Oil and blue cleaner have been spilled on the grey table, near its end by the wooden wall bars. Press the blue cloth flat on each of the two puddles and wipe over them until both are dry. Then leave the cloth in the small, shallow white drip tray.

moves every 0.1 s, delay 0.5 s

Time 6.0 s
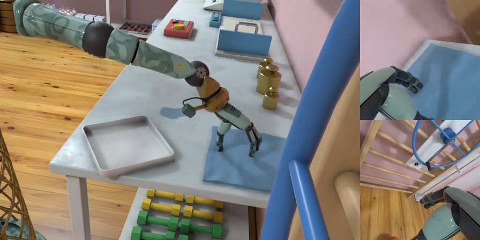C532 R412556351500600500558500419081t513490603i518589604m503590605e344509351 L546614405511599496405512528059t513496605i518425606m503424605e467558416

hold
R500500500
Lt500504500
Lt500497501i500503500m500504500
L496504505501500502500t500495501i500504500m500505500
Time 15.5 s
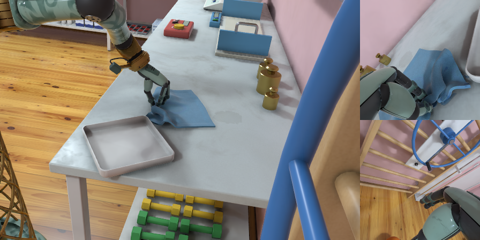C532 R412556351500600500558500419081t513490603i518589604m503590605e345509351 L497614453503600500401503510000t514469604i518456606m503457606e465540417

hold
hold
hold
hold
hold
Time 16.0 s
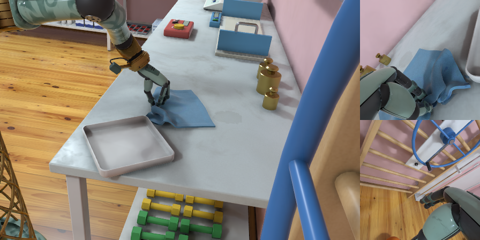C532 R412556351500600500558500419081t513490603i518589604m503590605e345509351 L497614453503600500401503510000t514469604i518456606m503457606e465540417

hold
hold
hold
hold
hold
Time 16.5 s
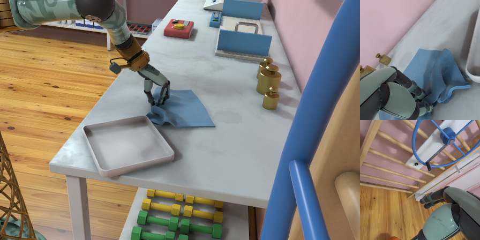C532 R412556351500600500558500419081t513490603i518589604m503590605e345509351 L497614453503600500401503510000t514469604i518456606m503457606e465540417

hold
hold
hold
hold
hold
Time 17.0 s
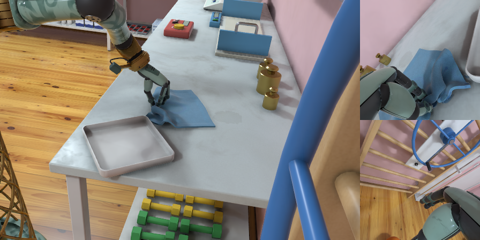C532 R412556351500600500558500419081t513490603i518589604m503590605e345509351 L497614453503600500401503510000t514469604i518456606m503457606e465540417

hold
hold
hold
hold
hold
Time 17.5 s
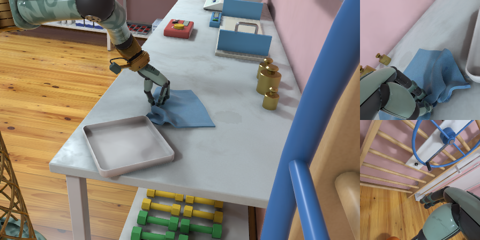C532 R412556351500600500558500419081t513490603i518589604m503590605e345509351 L497614453503600500401503510000t514469604i518456606m503457606e465540417

hold
hold
hold
hold
hold
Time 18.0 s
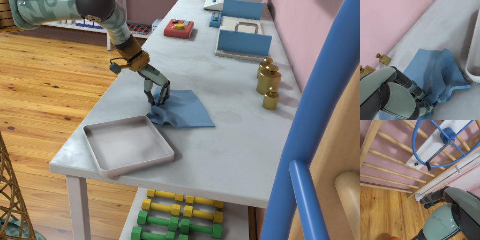C532 R412556351500600500558500419081t513490603i518589604m503590605e345509351 L497614453503600500401503510000t514469604i518456606m503457606e465540417

hold
hold
hold
hold
hold
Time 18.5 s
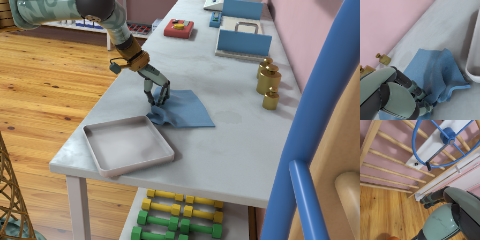C532 R412556351500600500558500419081t513490603i518589604m503590605e345509351 L497614453503600500401503510000t514469604i518456606m503457606e465540417

hold
hold
hold
hold
hold
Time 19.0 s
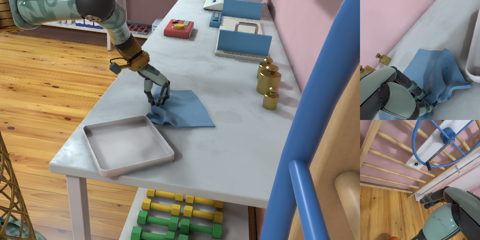C532 R412556351500600500558500419081t513490603i518589604m503590605e345509351 L497614453503600500401503510000t514469604i518456606m503457606e465540417

hold
hold
hold
hold
hold
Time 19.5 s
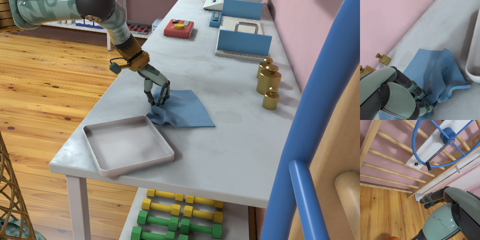C532 R412556351500600500558500419081t513490603i518589604m503590605e345509351 L497614453503600500401503510000t514469604i518456606m503457606e465540417

hold
hold
hold
hold
hold
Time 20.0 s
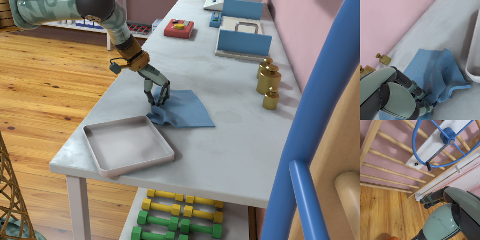C532 R412556351500600500558500419081t513490603i518589604m503590605e345509351 L497614453503600500401503510000t514469604i518456606m503457606e465540417

hold
L506504506
L514503512
L520503516
L523502515
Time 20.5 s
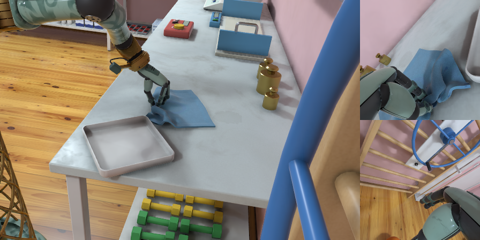C532 R412556351500600500558500419081t513490603i518589604m503590605e345509351 L497614453503600500401503510000t514469604i518456606m503457606e465540417

L525502507
L524502498
L518502488
L511502480e496504485
L501502477
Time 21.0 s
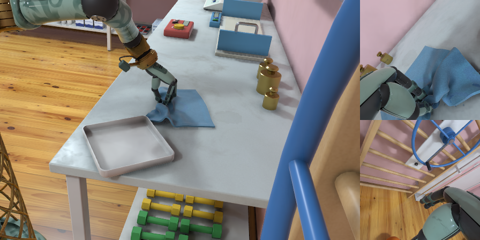C532 R411556351500600501558500419081t513490603i518589604m503590605e345509351 L503614458502600500401502510000t514469604i518456606m503457605e467541421

L490502478
L481502486
L476502495
L477502507
L482502516
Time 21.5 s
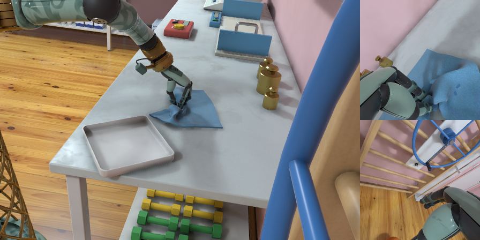C532 R412556351500600500558500419081t513490603i518589604m503590605e345509351 L513614452502600500401502510000t514469604i518456606m503457605e467542418

L492502522
L502502524
L512502520
L520502512
R500501500 L522502500
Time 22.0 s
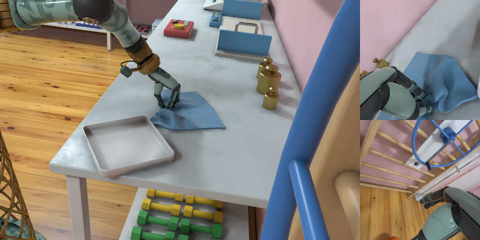C532 R412556351500600500558500418081t513490603i518589604m503590605e345509351 L503614451502600500401502510000t514469604i518456606m503457605e465541416

L520502490
L513502481
L504502476
L492501478e491500479
R499500500 L483501483e491499481
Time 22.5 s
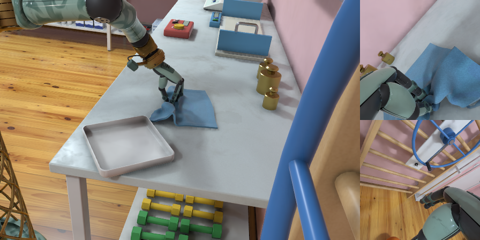C532 R412556352500600500558500419081t513490603i518589604m503590605e345509351 L509614459501600500401501510000t514469604i518456606m503458605e468542423

L477499492
L474496501
L474488506500501500500
L475481508500503500500
L476478506500505501500
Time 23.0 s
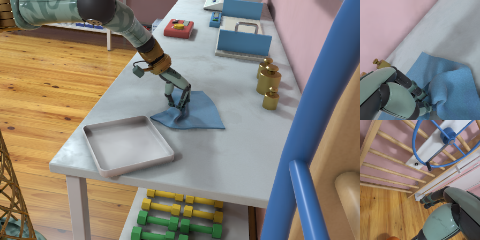C532 R412556351500600500558500419081t513490603i518589604m503590605e345509351 L510614449502600500401502510000t514469604i518456606m503457605e465541415

L476478504500506501500
L475480501499510500500
L474483498499515500500
L475484496500517501500
L477484495500518501500
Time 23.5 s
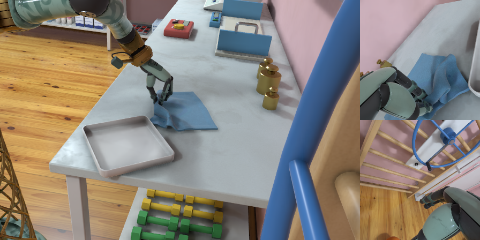C532 R412556351500600500558500419081t513490603i518589604m503590605e345509351 L498608450502600500401502513000t514469604i518456606m503457606e463537413

R498500500 L478482493500518501500
L480480491500517501500
L484475491501516501500e489492491
L488469490501513501500
L495462490500508501500
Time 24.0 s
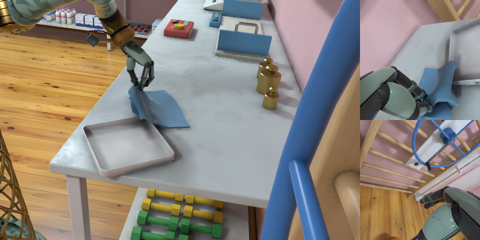C532 R412556351500600500558500419081t513490603i518589604m503590605e345509351 L484597449502600499408502540000t514469604i518456606m503458605e460529415

L500458491499503500500
L502463493
L501472495499500499500
L500485498e491493498
L500495500
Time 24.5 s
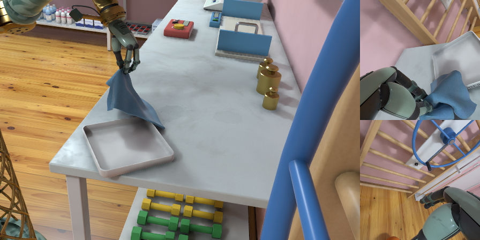C532 R412556351500600500558500419081t513490603i518589604m503590605e345509351 L477581444501600500421500562000t515469604i518456606m503458605e452522411

hold
hold
hold
hold
L499500500
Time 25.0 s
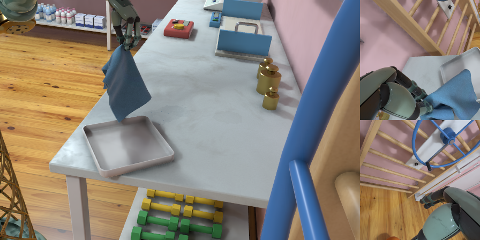C532 R412556351500600500558500419081t513490603i518589604m503590605e345509351 L478569441501600499422502562000t515469604i518456606m503458605e446517409

L500500500
hold
hold
hold
hold
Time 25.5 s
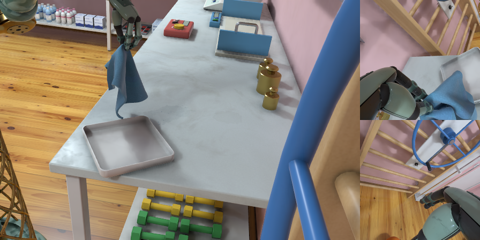C532 R412556351500600500558500419081t513490603i518589604m503590605e345509351 L478569441502600499422502562000t515469604i518456606m503458605e446517409

hold
hold
hold
hold
hold
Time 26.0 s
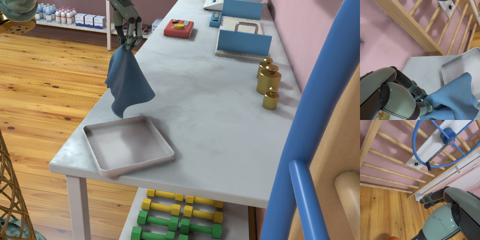C532 R412556351500600500558500419081t513490603i518589604m503590605e345509351 L478569441502600499422502562000t515469604i518456606m503458605e446517409

hold
hold
hold
hold
hold
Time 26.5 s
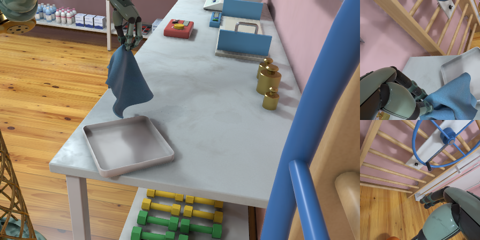C532 R412556351500600500558500419081t513490603i518589604m503590605e345509351 L478569441502600499422502562000t515469604i518456606m503458605e446517409

hold
hold
hold
hold
hold
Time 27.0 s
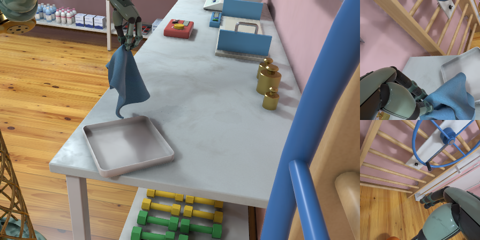C532 R412556351500600500558500419081t513490603i518589604m503590605e345509351 L478569441502600499422502562000t515469604i518456606m503458605e446517409

hold
hold
hold
hold
hold
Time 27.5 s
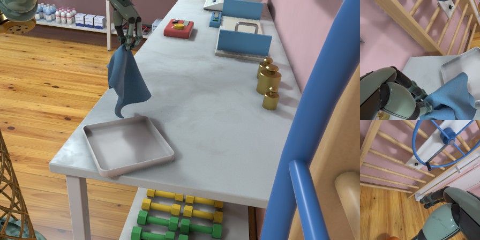C532 R412556351500600500558500419081t513490603i518589604m503590605e345509351 L478569441502600499422502562000t515469604i518456606m503458605e446517409

hold
hold
hold
hold
hold
